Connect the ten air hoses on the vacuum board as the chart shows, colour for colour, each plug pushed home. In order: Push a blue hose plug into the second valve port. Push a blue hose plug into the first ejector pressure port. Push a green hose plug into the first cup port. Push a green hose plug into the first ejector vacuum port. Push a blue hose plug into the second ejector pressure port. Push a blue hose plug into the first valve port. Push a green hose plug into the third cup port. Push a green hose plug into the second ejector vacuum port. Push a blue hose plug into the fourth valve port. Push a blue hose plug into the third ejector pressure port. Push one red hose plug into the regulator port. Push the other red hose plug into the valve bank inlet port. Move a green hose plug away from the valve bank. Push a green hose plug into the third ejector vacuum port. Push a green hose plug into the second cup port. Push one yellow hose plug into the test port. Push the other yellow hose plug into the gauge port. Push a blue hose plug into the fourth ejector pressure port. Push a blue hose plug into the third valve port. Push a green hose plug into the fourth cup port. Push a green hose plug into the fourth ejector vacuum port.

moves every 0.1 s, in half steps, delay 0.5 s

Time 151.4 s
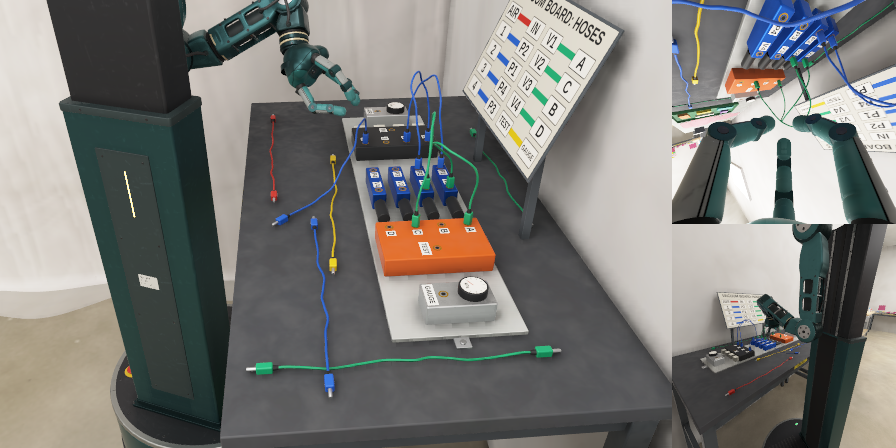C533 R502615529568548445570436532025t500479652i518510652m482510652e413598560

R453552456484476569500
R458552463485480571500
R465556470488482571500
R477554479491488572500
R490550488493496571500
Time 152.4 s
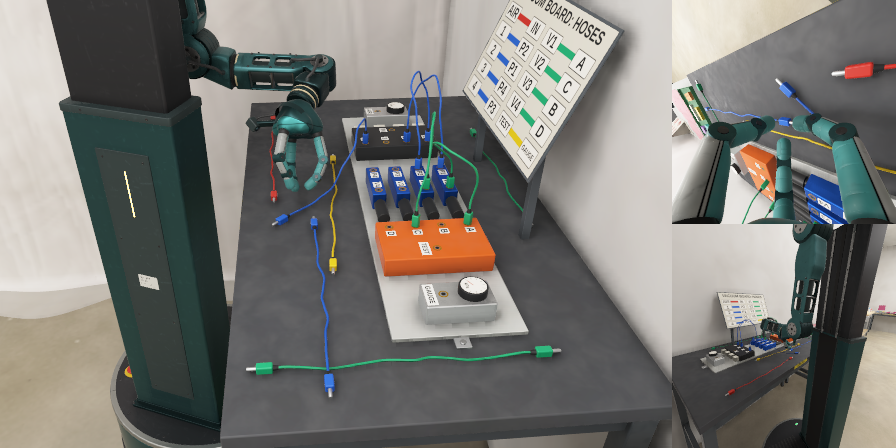C533 R479647508496581441558550564025t500479652i518510652m482510652e424598560

R496502498
R496502498501500502500
R497504499501500502500
hold
hold
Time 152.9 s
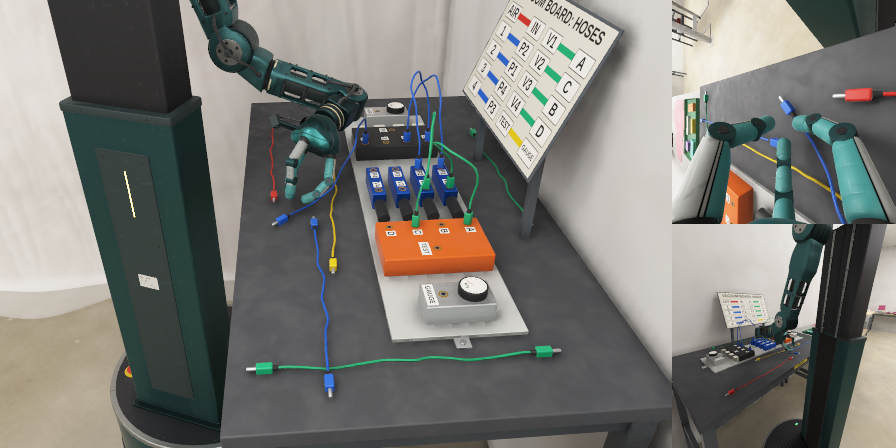C533 R478651508465570438537571560025t500479652i518510652m482510652e445594559

hold
R493508493
R485516484
R479522478
R477524479
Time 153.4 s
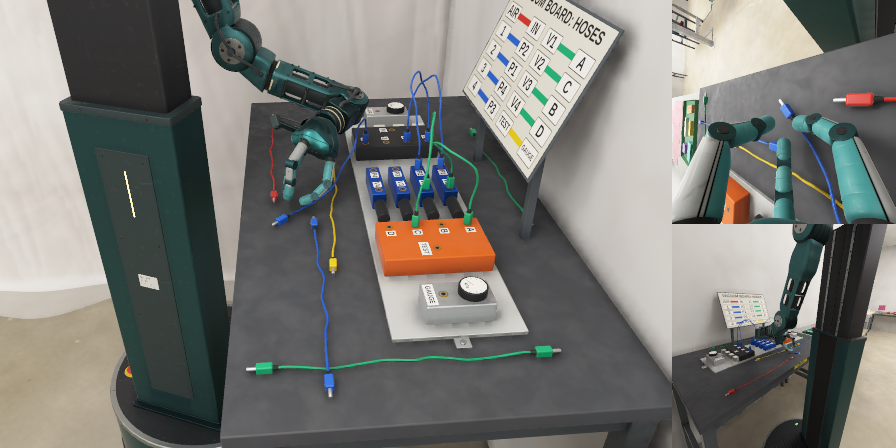C533 R477652508463569438536572560025t500479652i518510652m482510652e447593559

R479520482500498500500
R486514485t500502500i498499500m502499500
R493510493t500504500i496498500m504498500
R499508498m504497500
R500506500t500504500i496498500m505497500
R500506500t500504500i496498500m505497500
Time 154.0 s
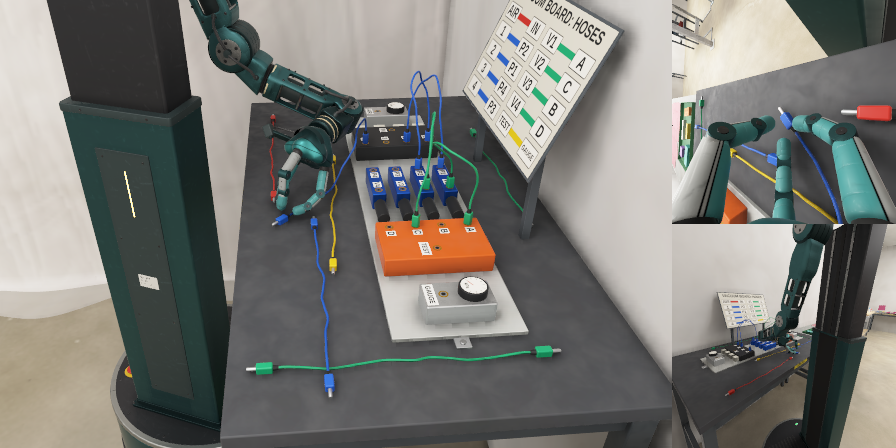C533 R473656504463569438536572560025t500479652i518510652m482510652e446594557

R500504500t500504500i500500501m501500500
R500504500t500504500i501500500
Rt500504500
R500506500t500506497i490494495m511493494
Rt500515490i477486485m524486484
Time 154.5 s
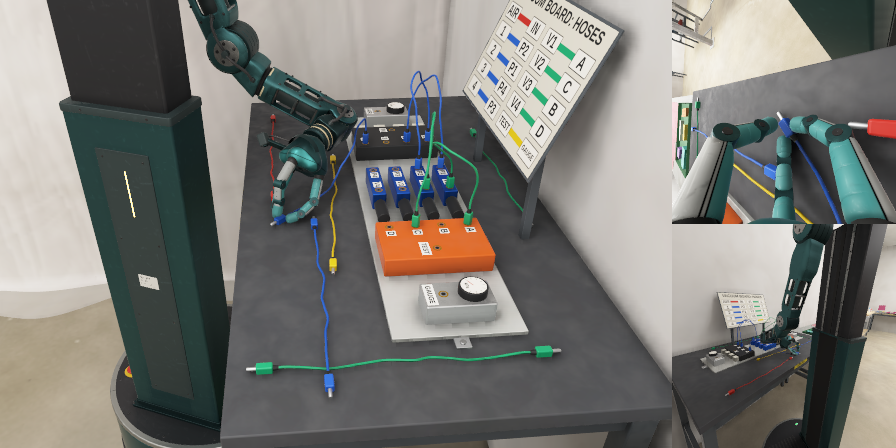C533 R471659502463569438535572560017t500483652i515508652m486508653e445594557

Rt500523483i466480472m535480471
Rt500520485i465480470m536479468
Rt500516489i463479466m538478465
R500500500i462478464m538478463
R504488502502500499500
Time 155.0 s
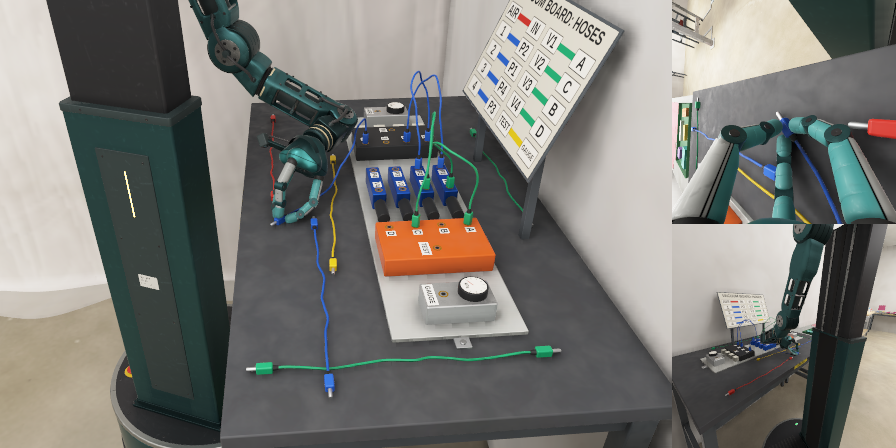C533 R471659502463569438535572560010t500490652i513508652m487507652e446593557

R510472505504502495500t500513491i461478463m539478462
R525458517514502489500t500512492i461479463m539479462
R540454534523502481500t500511493i461479464m539479463
R562460551534500472500i461479464m539479463
R581466560544500465500t500510493i461479464m539480463
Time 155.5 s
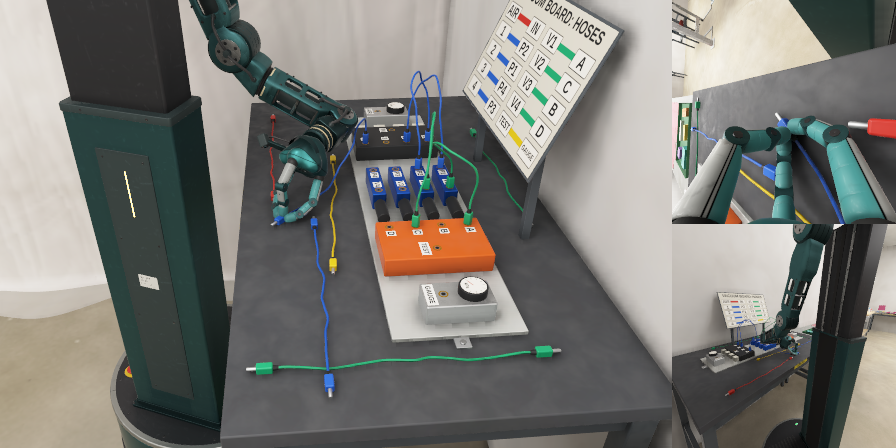C533 R472659502463569438535572560001t500500644i512507651m489506652e446593557

R591462554552500458500i463481467m538481466
R592456541557502455500t500509494i463481467m537481466
R589452529560504453500t500508495i463481467m537481466
R584454525560506453500i462481466m538481465
R588464532560508453500t500507496i462481467m538482466
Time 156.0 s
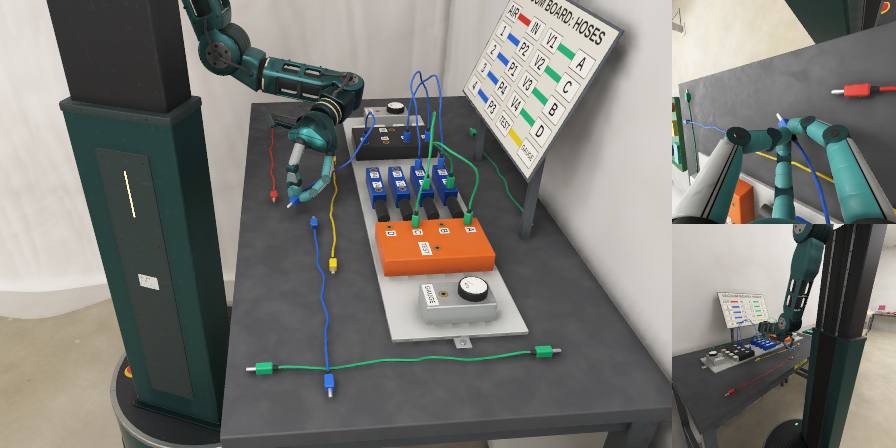C533 R481650509473583451545556570002t500501644i512507651m489506652e441595558

R592476541561508457500i463482468m538482467
R586496543556508465500i463483468m537483467
R571514538547508473500t500506496i464483469m537483468
R545526526530506481500t500505497i464484470m537484469
R520528513515502490500i464484469m537484468
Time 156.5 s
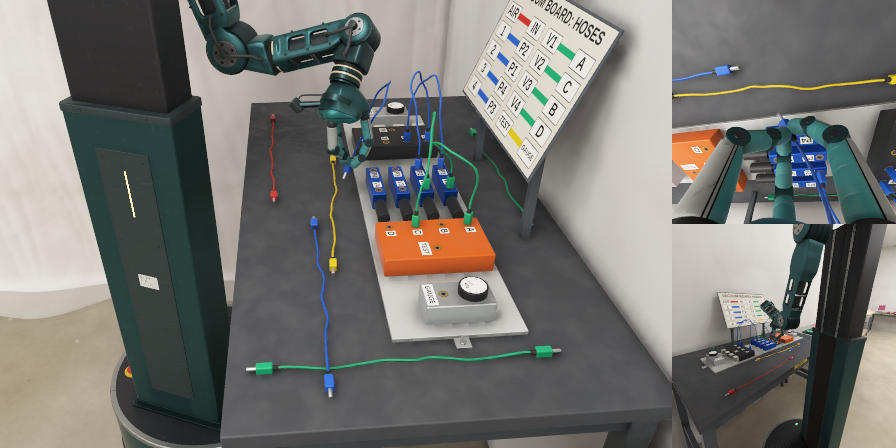C533 R505639522511599500557494582001t500501645i512507651m489506652e447593554

R506524506507502496500t500504498i463483469m537484468
R502514503i463483468m537484467
R500508500500500500500i463484468m538484467
R500506500i464484469m537484468
Rt500503499i464484470m537485469
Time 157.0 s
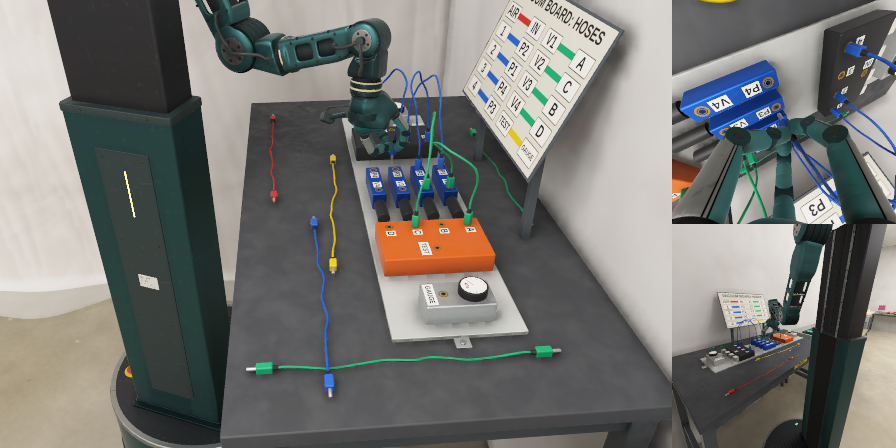C533 R526638532540583539553444564001t500500645i512507652m489506652e452590547

Ri463484469m537485468
Rt500502500i463484469m537484468
Ri464485470m537485469
R500500500499502498500t500501500i464485470m536485470
R498502501497506492500i464485471m536486470
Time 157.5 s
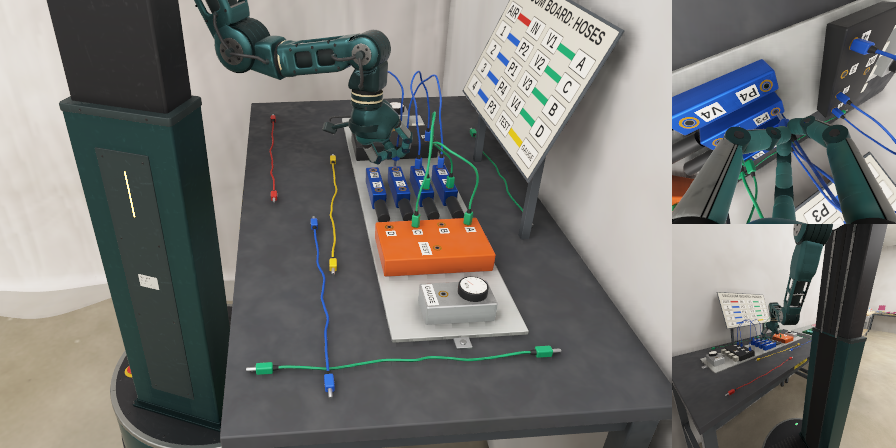C533 R527642533541581542552441562001t500500645i512507652m489506652e452590547

R497506502494508487500t500500501i465486471m536486470
R494510501496506490500i465486472m536486471
R498512501t500499501i465486472m536486471
R502516499i465486472m536487471
R503518501t500499501i465486472m535487471
R501518502t500499501i465486472m535487471
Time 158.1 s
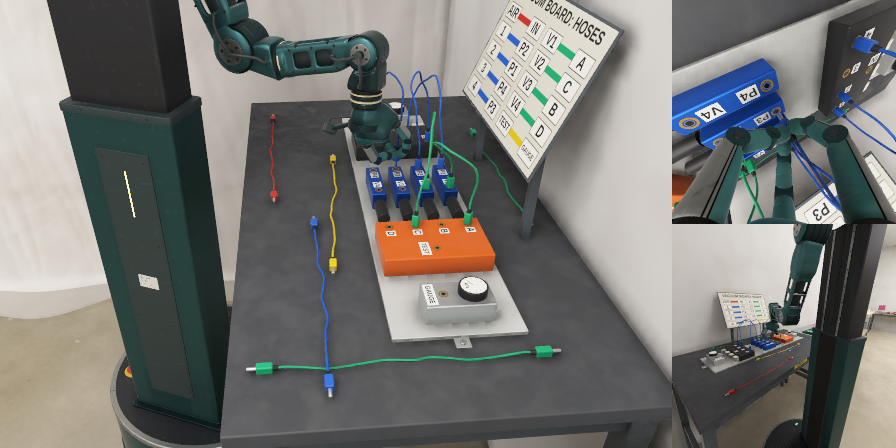C533 R527642533544580540552441561001t500499646i512507652m489506652e451591547

R500522504i464486471m536487471
R502522503i464486471m536486471
R502524503t500500501i464486470m537486470
R502526503t500513491i468482475m532481474
R503524505t500513490i468482474m532481473
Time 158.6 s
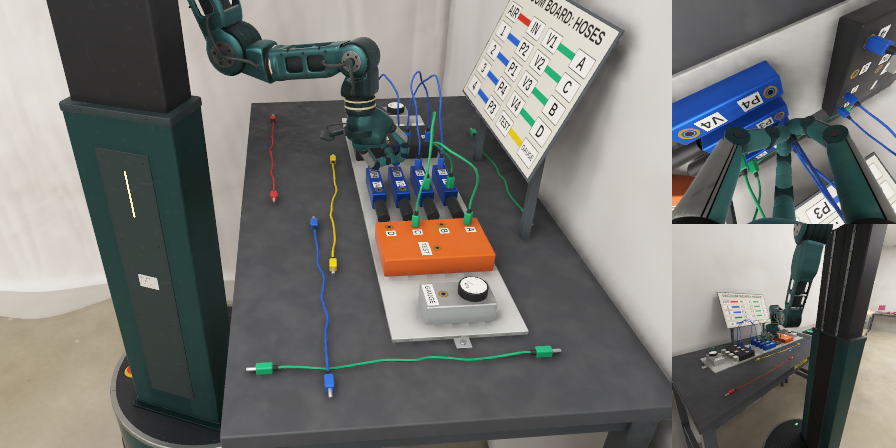C533 R527645533549579538551439561002t500499646i512507651m489506652e448592549

hold
hold
Rt500513490i466480471m535480470
Rt500514489i464479468m536479467
Rt500511492i471483478m529483477
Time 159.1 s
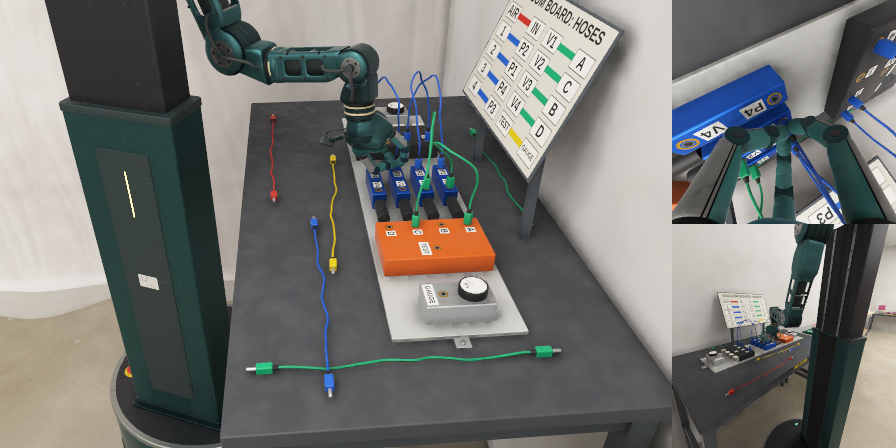C533 R527648533549578538550439561002t500498646i512507651m489506652e448592549

R501508502498500501500t500504498i489494494m511494494
R498498501500500500500t500499500i500500501m500500501
R500496500500500500500t500498501i501500500m499500500
R501496502t500499500i499500499m501499499
R500492500t500499500i499500499m500500499
R498488501t500496500i502501499m498501499
R496482498t500488504i504502500m495503499
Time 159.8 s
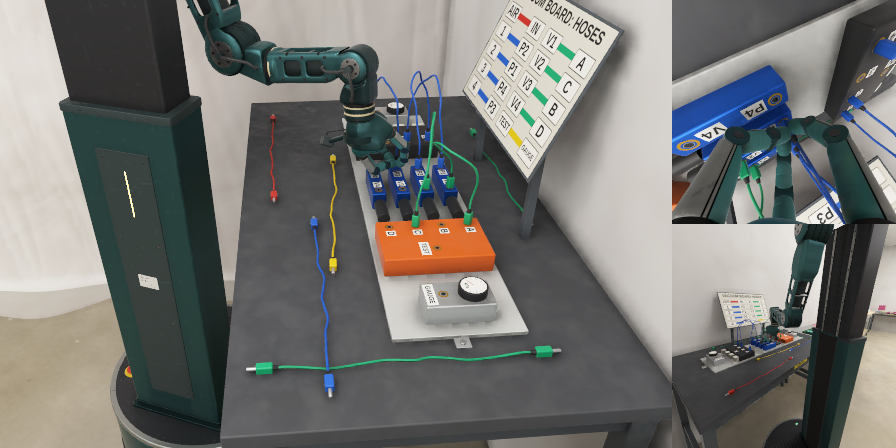C533 R527648533550578538550439561002t500500645i512507651m489506652e447592549

R491476494500502500500t500486506i505503500m495503500
R479470492507510500500t500488506i502501501
R461468494515518502500t500492504
R438482499526534507500
R420500508534546509500t500497501
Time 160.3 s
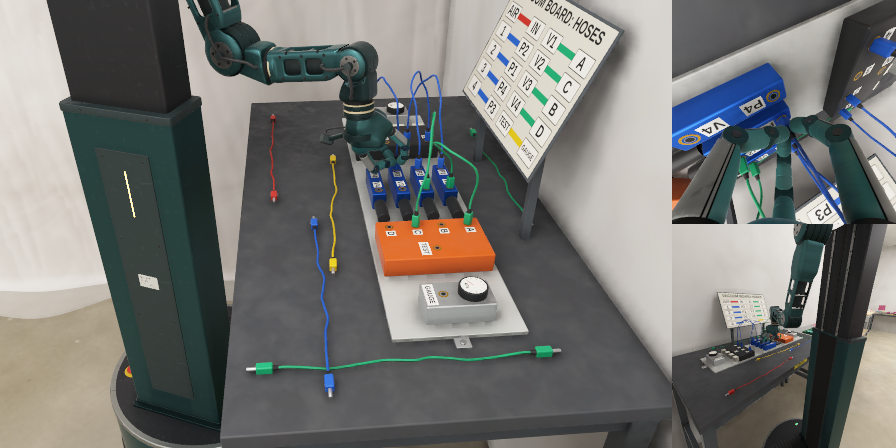C533 R527646533550578538550439561007t500498645i515508652m487508652e447592549

R413516527540554510500
R417526548542558514500
R426530575539560518500
R437530596536558520500
R444526606534552524500
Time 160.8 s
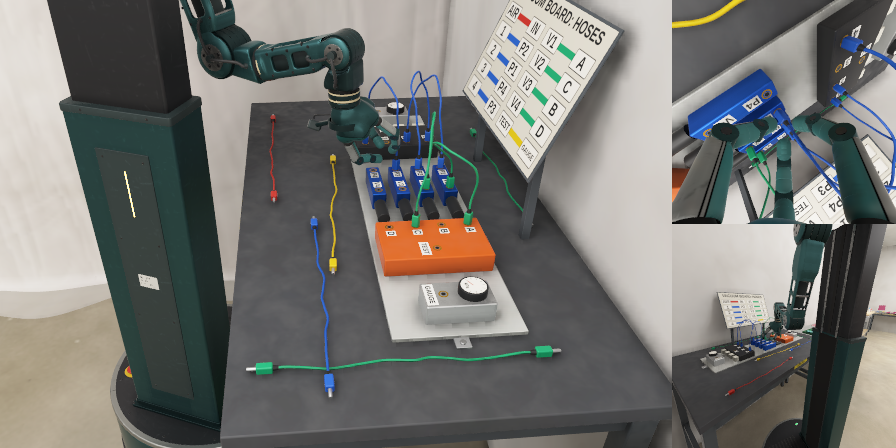C533 R519639532554575538559434546023t500481652i518510652m482510652e441594549

R445522608533548526500
R446518605536546534500
R445514603538544542500
R446510598540538548500
R449506591542534552500
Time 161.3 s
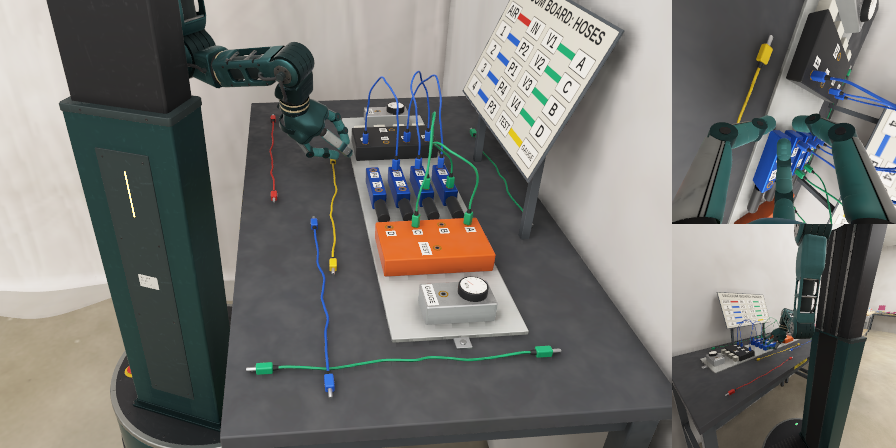C533 R499645547563571532577438486024t500480653i518510652m482510652e420598561

R452502585541530554500
R452498582541528557500
R453492579541528557500
R455490578539530558500
R452490575537530559500
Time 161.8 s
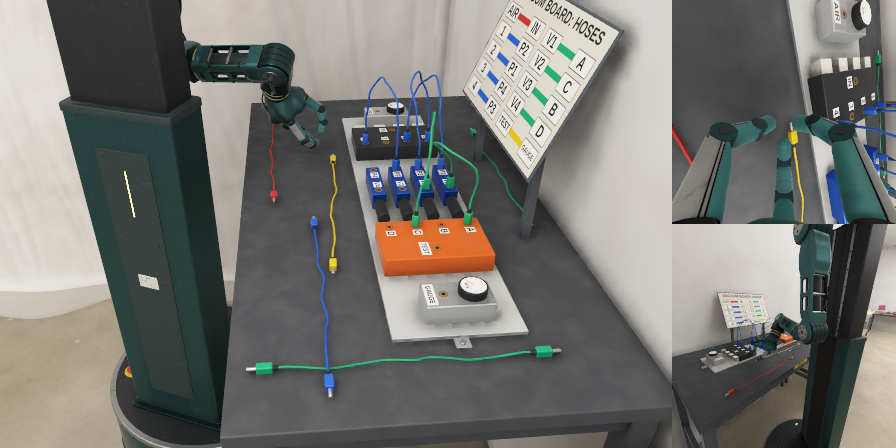C533 R483649574549581532576478438024t500480653i518510652m482510652e405596566

R455494571536528558500
R459502563533524552500
R466510555526520545500
R473518540516514530500
R483520525509508518500
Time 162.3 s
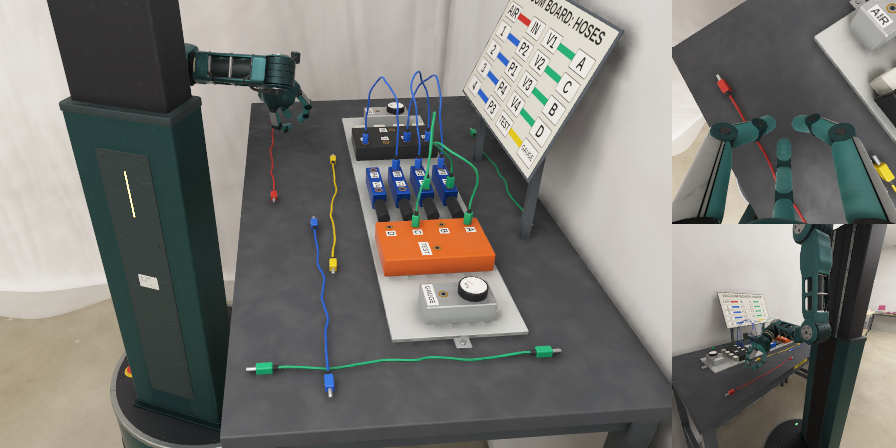C533 R469648597517584552551538423024t500480653i518510652m482510652e404596564

R490516514
R497510507502500503500
R499506503501500502500
R501502502
hold
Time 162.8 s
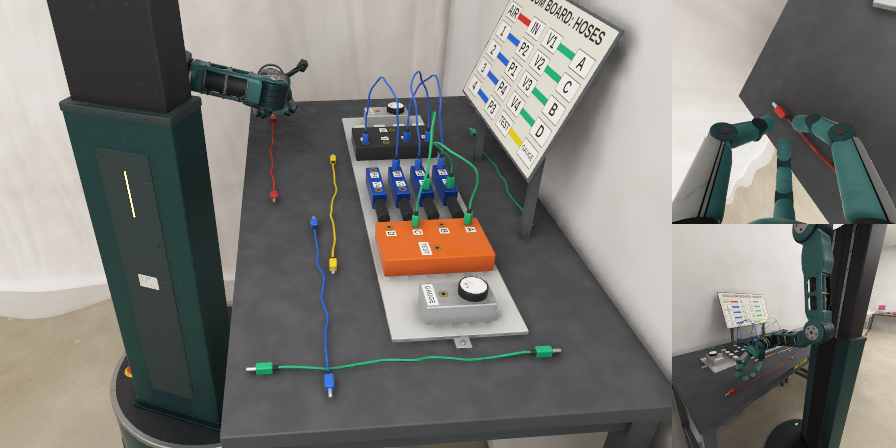C533 R458649613495571570511570430024t500480653i518510652m482510652e401596561

hold
R497508511
R498516523500502500500
R498522530
R499524532500502500500
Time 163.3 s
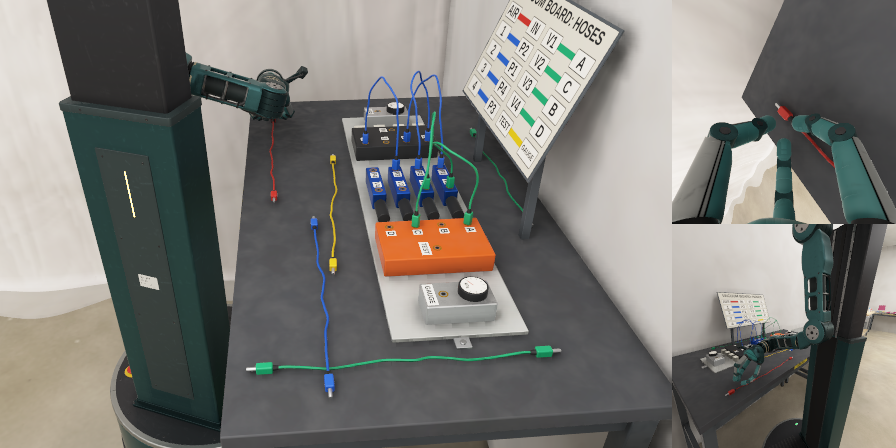C533 R456652615493569572507572431024t500480653i518510652m482510652e402596561

R499520529
R498516520500502500500t500503500i498499500m501499501
R499510510t500505500i496498500m503498501
R499506503t500505500i496498500m504498500
R500506500t500505500i496497500m505497500
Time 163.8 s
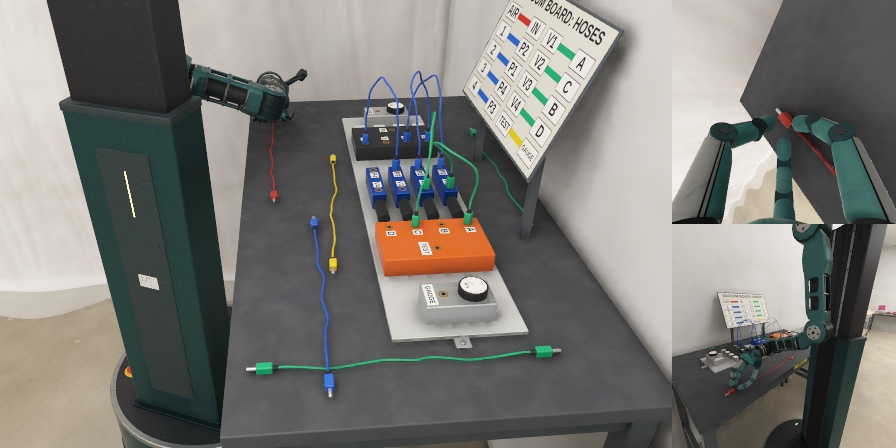C533 R456655620493570572507572431024t500480653i518510652m482510652e403596559

R500506500t500505500i496497500m505497500
R500506500t500501500i499500500m501500500
Rt500507496i490494494m510494494
Rt500515490i479488485m521488485
R500506500t500523485i470483476m530483476
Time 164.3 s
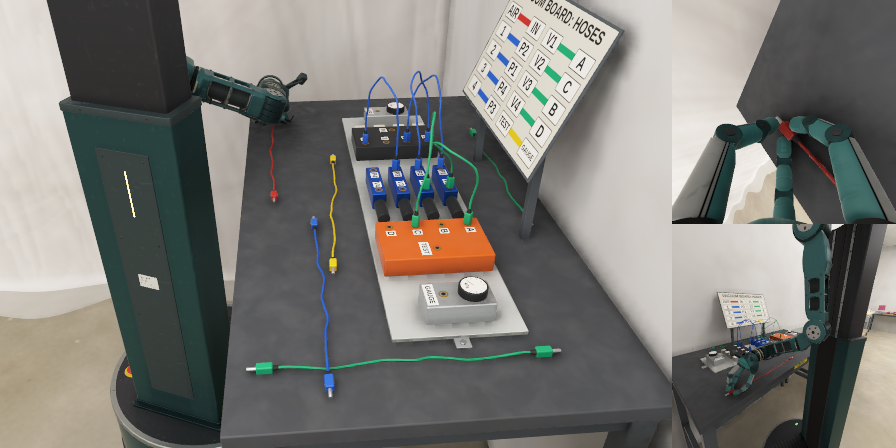C533 R456658623494569572506572431016t500484653i514508653m485509653e405597558

Rt500522484i465480468m535480468
R500504500i464479466m536479466
Rt500517487i463479465m537479465
Rt500516489i463479465m537479465
R500504500t500515490i463479465m537479465
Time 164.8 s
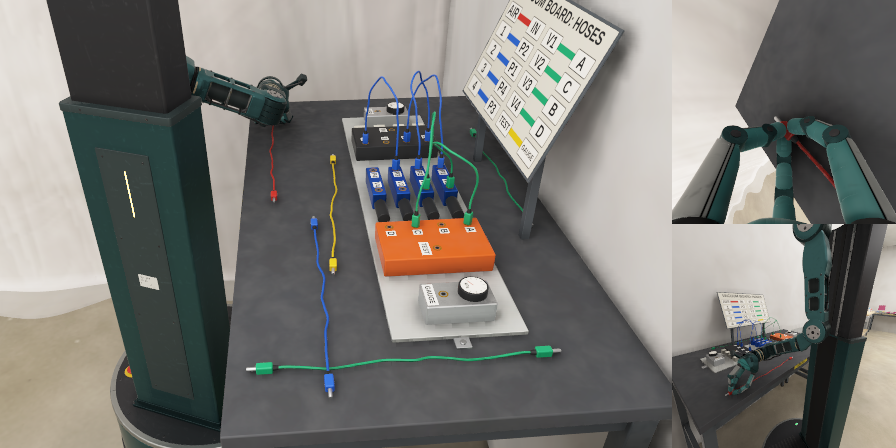C533 R456659623494569572506572431004t500496647i512507651m488507651e406597558

R503488501497498499500i463480465m537480465
R510470501493496497500
R532452501486488490500t500513490i462480464m538480464
R554444499475480483500t500513491i462480464m538480464
R583446500461472475500t500512491i462480464m538480464
R603450499450466470500i462481465m538481465
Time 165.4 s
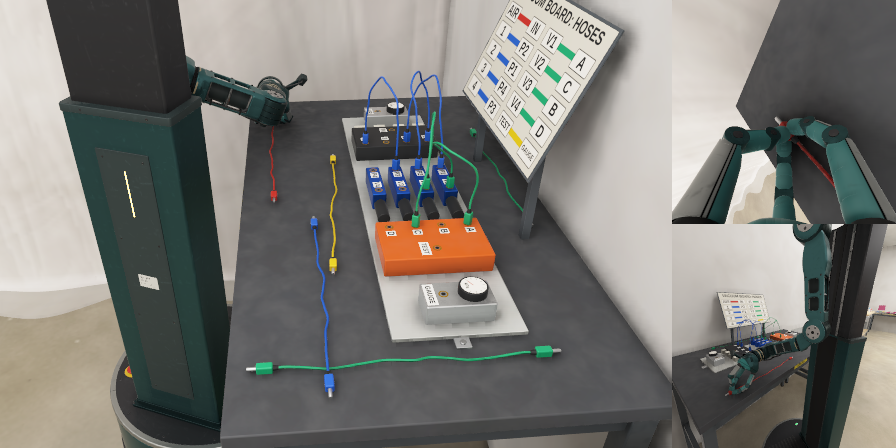C533 R456659623494569572506572431001t500499645i511506651m489507651e406597558

R614452497444466467500t500512492i462481465m538481465
R613454495440468465500i462481464m538481464
R610464495435470465500t500511492i462481464m538481464
R609474493435472465500i462481464m538481464
R606484492435474465500t500511493i462482464m538482464
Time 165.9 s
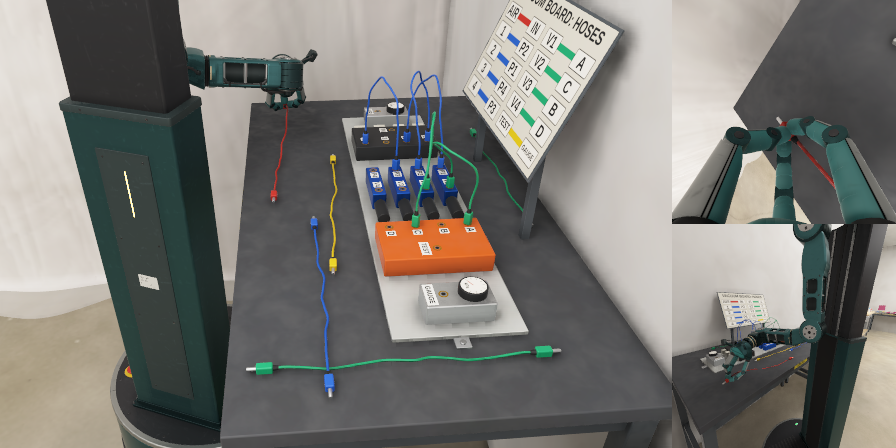C533 R466648623494582557524557421001t500500645i511506651m489507651e412597559

R602490490435476465500i462482464m538482464
R591496490439478467500i461482464m539482464
R577504492447480472500t500510493i461482464m539482464
R552516493464486480500t500510494i461482464m539482464
R528526496480492487500t500509494i461483464m539482464
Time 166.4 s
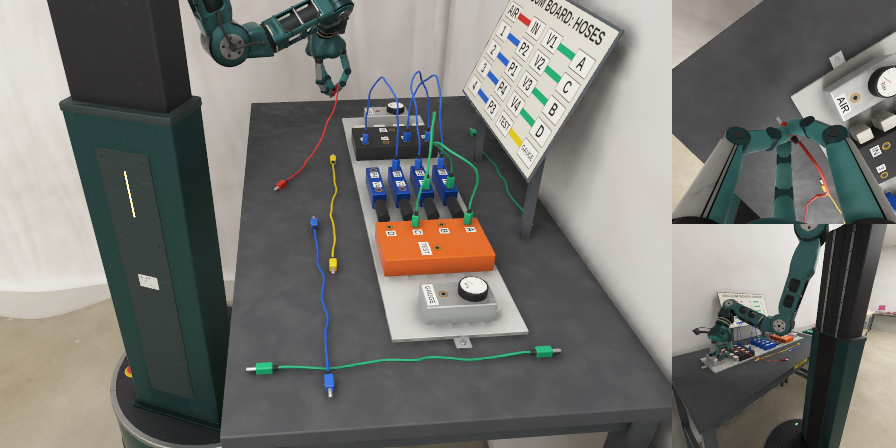C533 R497638620514599506558497418001t500500645i511506651m489507651e442594573

R512524497490496492500t500509495i461483464m539483464
R503516498t500508495i462483464m539483464
R502508499i461483464m539483464
R500506500t500507496i462483465m538483465
Ri462483464m538483464
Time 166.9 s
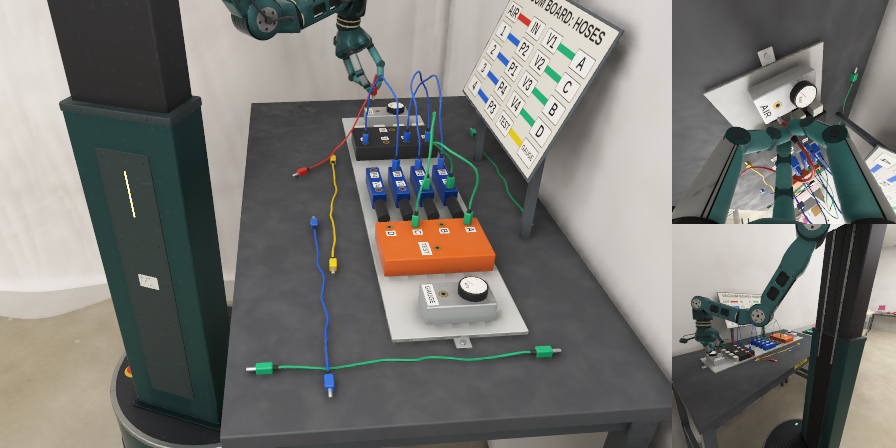C533 R520638617541584465563446444001t500500645i511506651m489507651e455585588

Rt500506497i461483465m539483465
Ri461484465m538483465
Rt500505497i462484465m538484465
Rt500505497i463485468m537485467
Ri463485468m537485468
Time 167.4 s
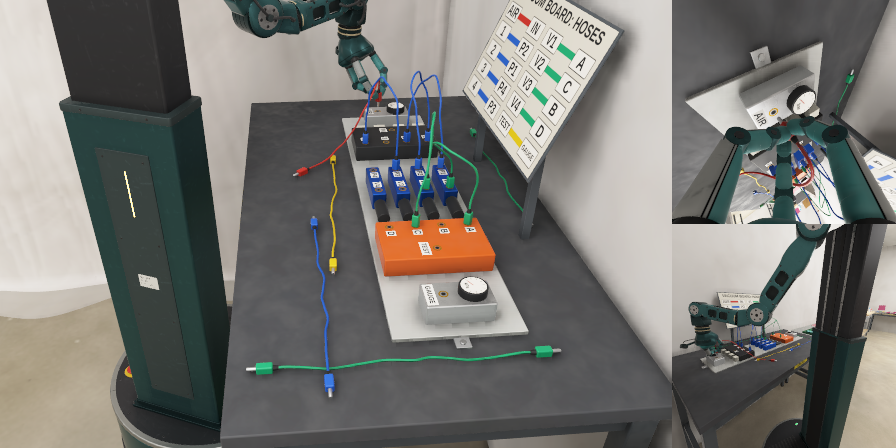C533 R522641617545581462562441448001t500500645i511506651m489507651e455585589

Rt500504498i462485467m538484466
Ri461484465m539484464
Ri462485465m538484465
Ri462485466m538485466
R500504500499500498500i462485466m538485467
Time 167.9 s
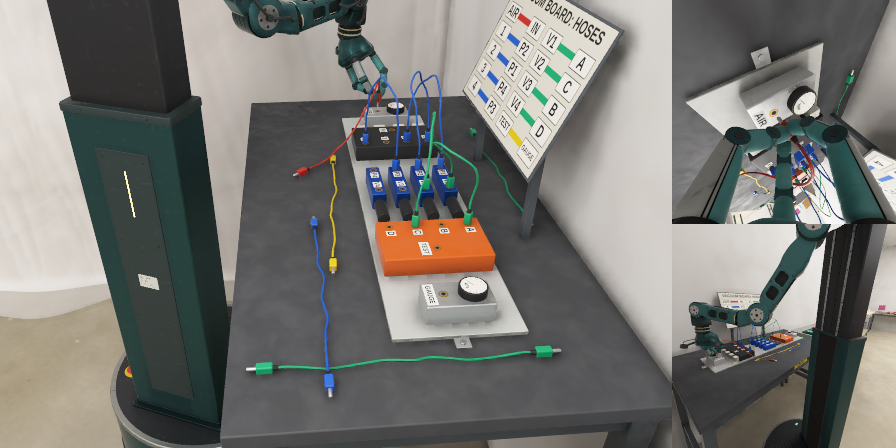C533 R522642617545581462562441448002t500499646i511506651m489507651e455585589

R497510499498500497500i461485465m538485465
R497516499498498497500t500503499i461485465m539485465
R498516501i461485465m539485465
R500516500i462485466m538485466
R502516499t500502499i462486466m538486466
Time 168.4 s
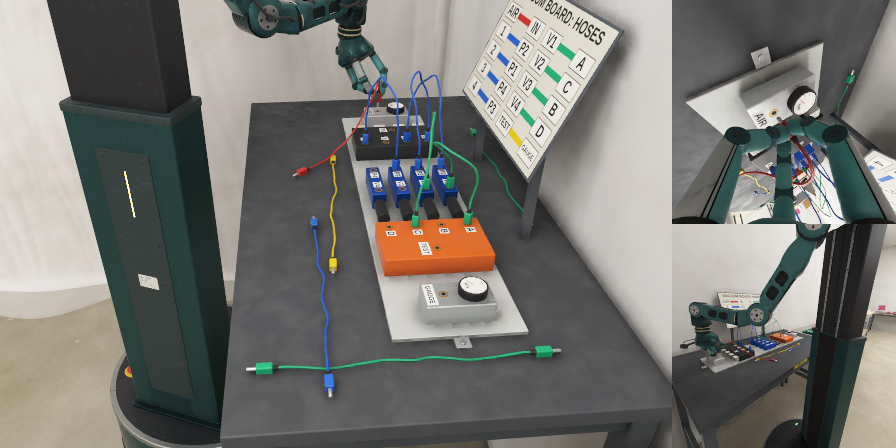C533 R522642617545581462562441448002t500499646i511506651m489507651e455585589

R501516497t500502500i462486467m538486467
R502520496i461485466m538485466
R504522495t500503499i460484462m540484463
R504522495t500502500i461485465m539485465
R504526495i461486466m539485466
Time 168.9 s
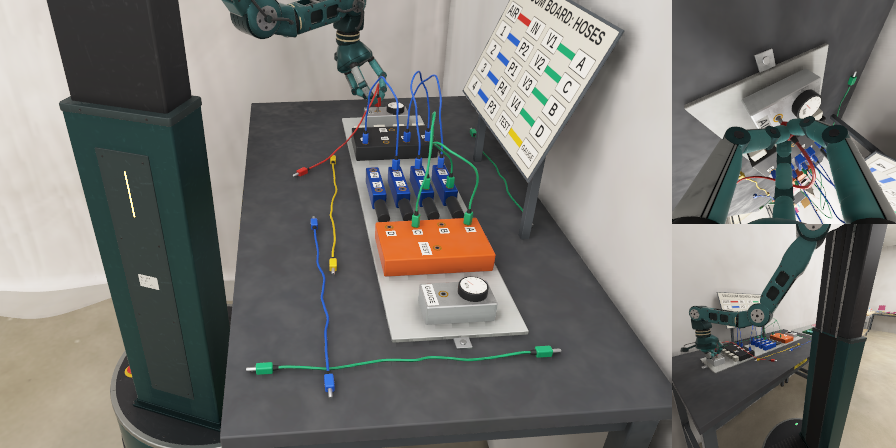C533 R521645617547580462561440449002t500499646i511506651m489507651e454585589

R504526495t500515489i467481471m533481471
R504520495
R504520495
Rt500515488i466480469m534480469
Rt500516488i465480468m535480468
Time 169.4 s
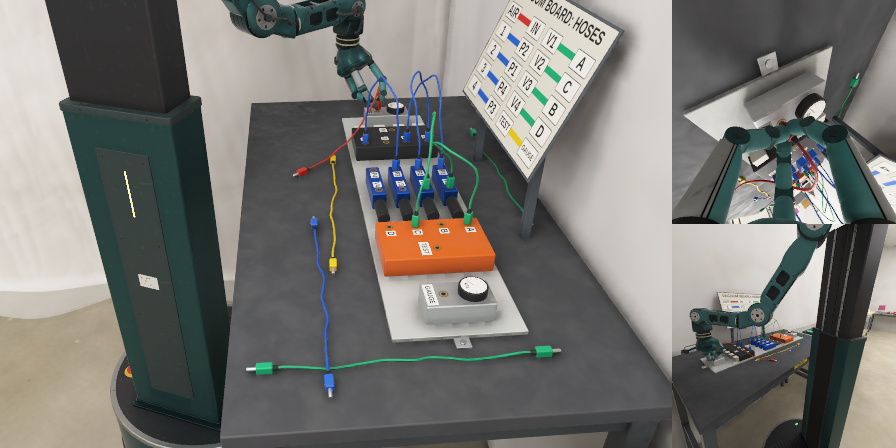C533 R522647617547579462561439449002t500499646i511506651m489507651e454585589

hold
hold
R502508496500500500500t500509494i478487485m522487485
R500498500t500501499i497498499m503498499
R500496500t500499500i501500500m499500500
R500496500i499500499m501500499
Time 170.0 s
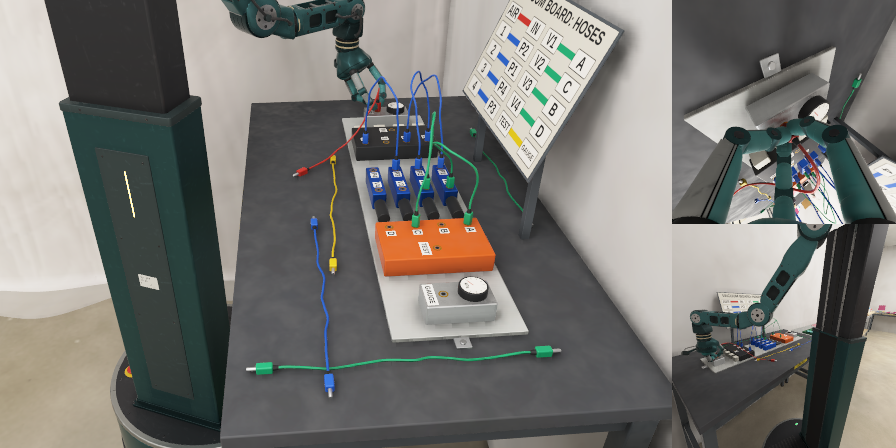C533 R521649617548579462561439449001t500501644i511506651m488507651e454585589

R500492500t500499500i499500499m501500499
R500488500t500498500i500500499m500500499
R497480502t500495500i503501499m498501499
R492474505t500498500i501501499m499500499
R485464507496496498500t500488504i506503500m494503500
R476452503492490495500t500485506i505503501m495503501
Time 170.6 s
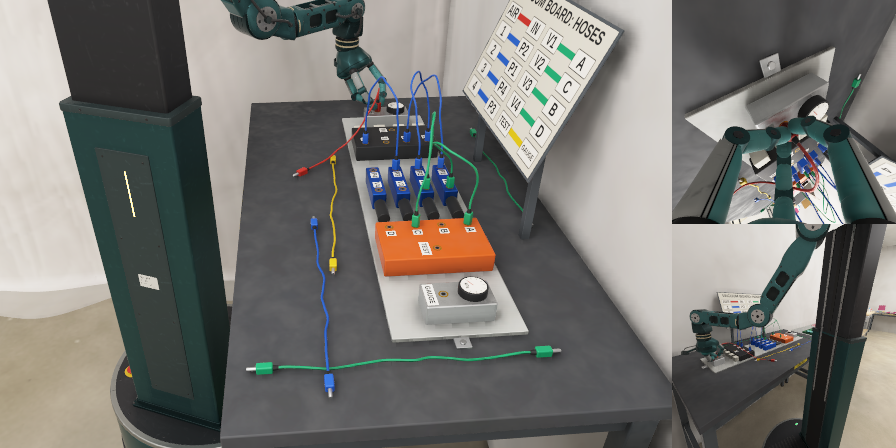C533 R521648617547579462561439449004t500500644i513507652m486508652e453586589

R454444487484476489500t500485506
R439446463473464484500t500490504i503502501m498501501
R441460428469460481500t500494502
R451472399468464482500m499501501
R460484384470470486500t500498501
